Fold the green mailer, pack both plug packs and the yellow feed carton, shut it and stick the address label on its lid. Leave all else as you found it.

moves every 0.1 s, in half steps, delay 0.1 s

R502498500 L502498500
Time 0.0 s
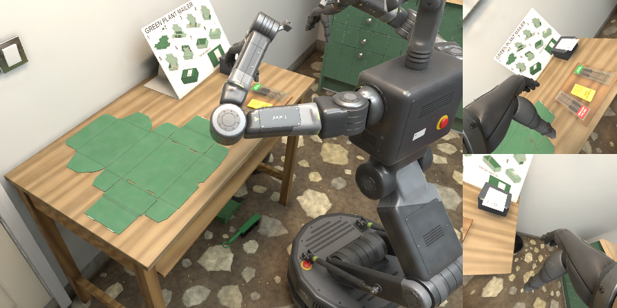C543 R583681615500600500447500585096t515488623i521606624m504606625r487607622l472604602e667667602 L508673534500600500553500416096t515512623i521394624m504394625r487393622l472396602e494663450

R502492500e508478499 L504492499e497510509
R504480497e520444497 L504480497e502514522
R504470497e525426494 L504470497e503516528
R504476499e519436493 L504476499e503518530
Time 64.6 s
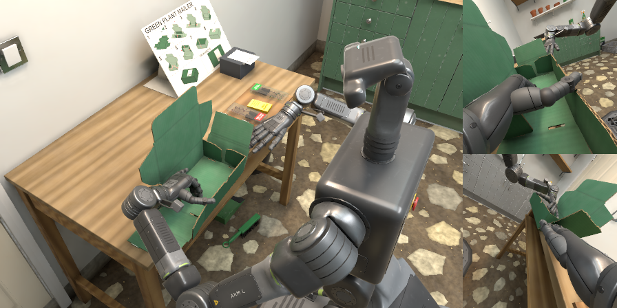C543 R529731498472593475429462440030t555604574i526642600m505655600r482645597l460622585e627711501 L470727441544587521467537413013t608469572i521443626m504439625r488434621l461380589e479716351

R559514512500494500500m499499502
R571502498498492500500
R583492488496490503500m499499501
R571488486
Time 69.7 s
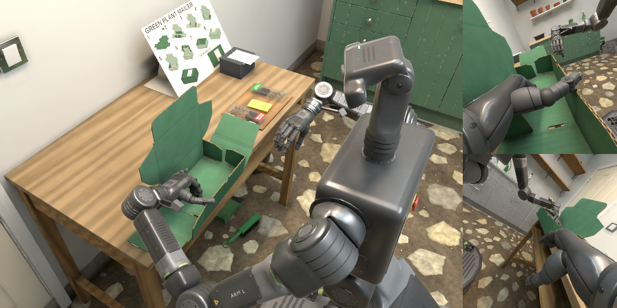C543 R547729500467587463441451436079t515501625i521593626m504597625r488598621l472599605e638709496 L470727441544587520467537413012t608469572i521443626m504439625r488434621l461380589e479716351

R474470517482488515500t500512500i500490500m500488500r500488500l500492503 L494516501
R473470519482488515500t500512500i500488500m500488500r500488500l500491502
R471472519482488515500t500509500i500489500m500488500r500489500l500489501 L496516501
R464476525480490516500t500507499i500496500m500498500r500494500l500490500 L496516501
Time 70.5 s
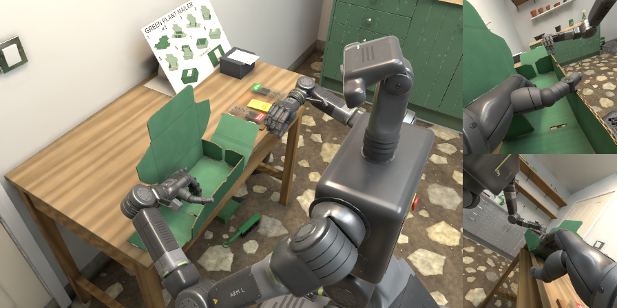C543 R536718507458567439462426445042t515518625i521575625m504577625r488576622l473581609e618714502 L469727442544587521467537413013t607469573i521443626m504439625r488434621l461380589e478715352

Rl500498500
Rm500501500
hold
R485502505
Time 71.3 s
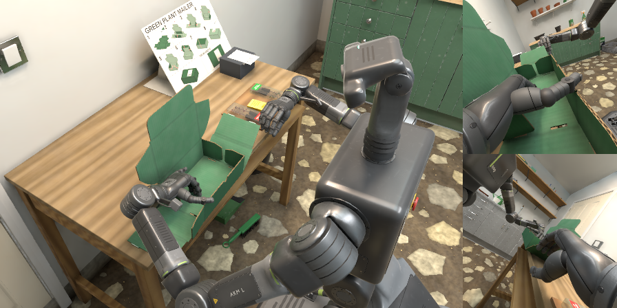C543 R530719509458567439462426445039t515520625i521574625m504574625r488575622l472577609e611714504 L469727442544587520467537413013t607469573i521443626m504439625r488434621l461380589e478715352

R429504526
R430500520500500500500
R435496509500498500500
R441490488500494500500e448488507
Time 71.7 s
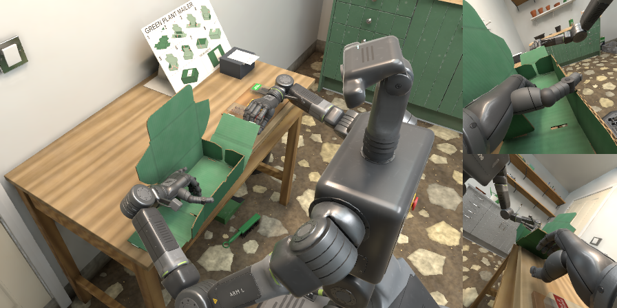C543 R517720514459567438462426445039t515520625i521574625m504574625r488575622l472577609e597712507 L469727442544587521467537413013t607469573i521443626m504439625r488434621l461380589e478715352

R449484464500490500500
R459476448500490500500
R464466445496494503500
R468462447495498505500
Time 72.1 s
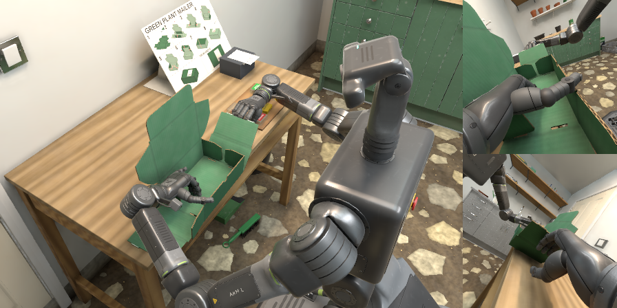C543 R507717508462567436465426443039t515520625i521574625m504574625r488575622l472577609e588711507 L469727442544587521467537413013t607469573i521443626m504439625r488434621l461380589e478715352

R469464449493500505500
R466468445492500503500
R464472443494500503500
R461480440498500500500
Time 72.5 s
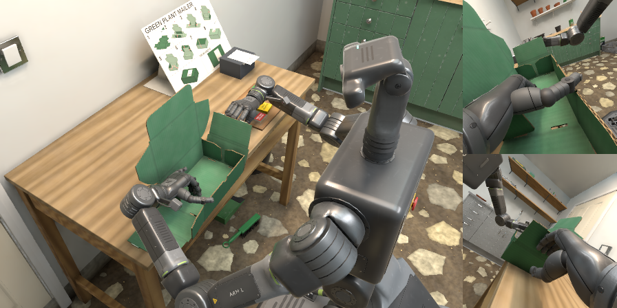C543 R501710498461563433468422446039t515520625i521574625m504573625r488575622l472577609e585714504 L469727442544587520467537413013t607469573i521443626m504439625r488434621l461380589e478715352

R461486438504500497500m500501501
R463496439509500494500e489504494
R468506447517500491500
R474512458524500486500
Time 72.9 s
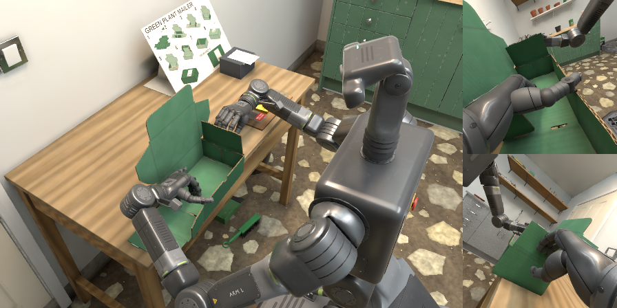C543 R494707486462565434467424444039t515520625i521573625m504574626r488575622l472577609e582716501 L469727442544587521467537413013t607469573i521443626m504439625r488434621l461380589e478715352

R480514469531500480500
R486514478537500477500m500504501
R489514486537500477500
R492520489533500480500m499504501
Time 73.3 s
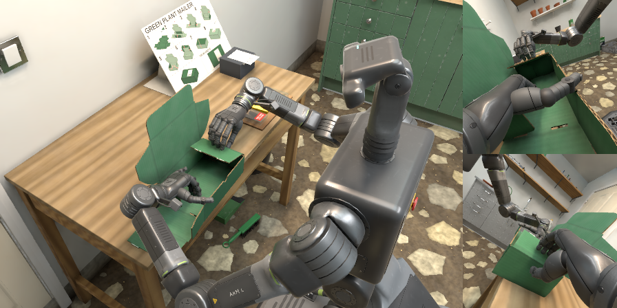C543 R491710480470580448460440431038t515520625i521574625m504572625r488575622l472577609e580713504 L469726442544587520467537413013t607469573i521443626m504439625r488434621l461380589e478715352

R495534495528500485500
R496546499524500486500
R494546499526500483500
R491544497529500481500
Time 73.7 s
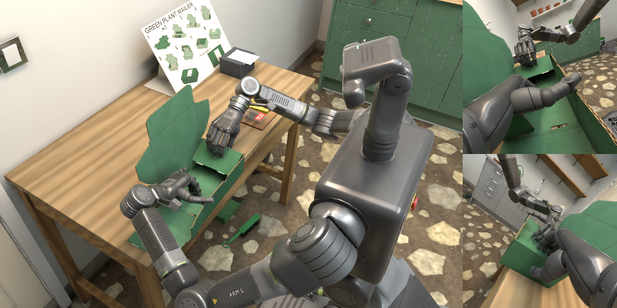C543 R490716480479591465454459421041t515520625i521575625m503576625r488575622l472577609e578709506 L469726442544587521467537413013t607469573i521443626m504439625r488434621l461380589e478715352

R491540493533500480500i500498500m501499500
R493530493529500483500i500497500m501498500
hold
Ri500497500m500498500
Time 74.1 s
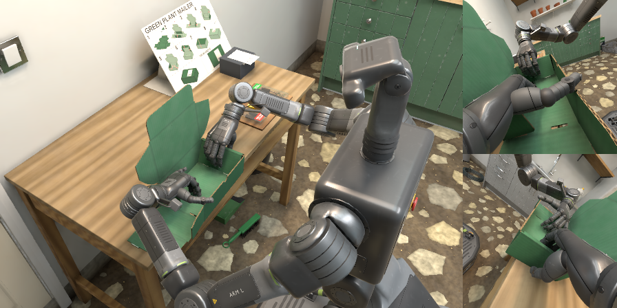C543 R489724479491598484450482415041t515520625i521575626m504576626r488575622l472577609e574706507 L468727442544587521467537413013t607469573i521443626m504439625r488434621l461380589e478715352

Rm500498500
Rm500498500
hold
Rt500503500r500497500l500498500
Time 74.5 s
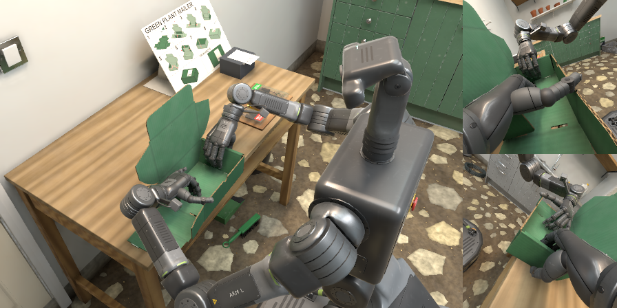C543 R489724479492599486450484415040t515520625i521574626m504575626r488575622l472577609e574706507 L468726442544587521467537413013t607469573i521443626m504439625r488434621l461380589e478715352

R498500502504500497500t500505500r500495500l500495500
R500500502508500497500t500505500i500499500r500495500
R500500502507500495500t500505500r500501500l500495500
R501502504507500495500t500504500r500501500l500495500
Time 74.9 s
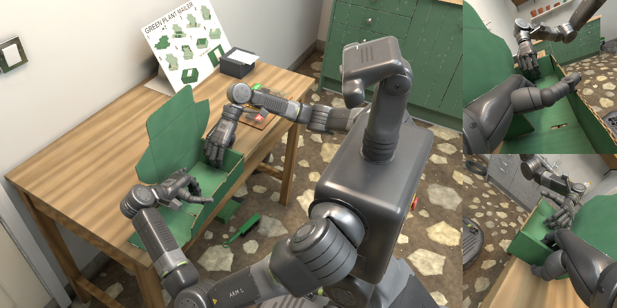C543 R489724479494599489450488414034t515524625i521574626m504574626r487572622l472572609e573705508 L468726442544587521467537413013t607469573i521443626m504439625r488434621l461380589e478715352

R501500504507500495500t500504500l500495500
R500500502510500496500t500504500l500495500
R500500502510500496500t500504500l501500500
R501500504507500495500t500504500
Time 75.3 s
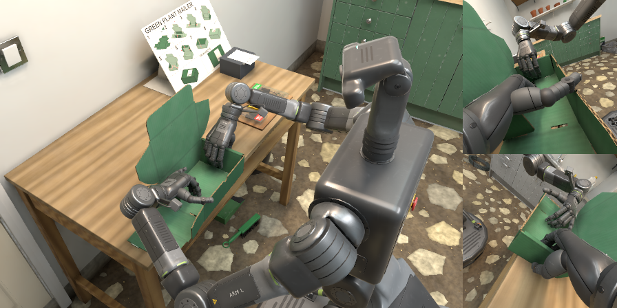C543 R490724480497600495450494414029t515529625i521574626m504574626r488573622l472567609e572704508 L468726442544587521467537413013t607469573i521443626m504439625r488434621l461380589e478715352

R501500504507500495500t500504500
R501502504507502495500t500504500
Rt500504500
Rt500500499i500497499l500501500
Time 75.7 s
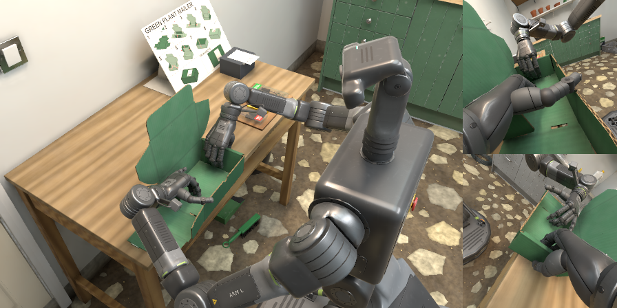C543 R490724481500600499449499414026t515534625i521575626m504575626r487574622l473569609e571703509 L468727442544587521467537413013t607469573i521443626m504439625r488434621l461380589e478715352

R501500504498500500500t501513495i500490498m500494498r500497499
R501500504492500503500t503525489i499483496m500491497r500495499l500499500
R501498506491500506500t504533484i499479495m500488497r500494499
R501496504491500506500m500489497
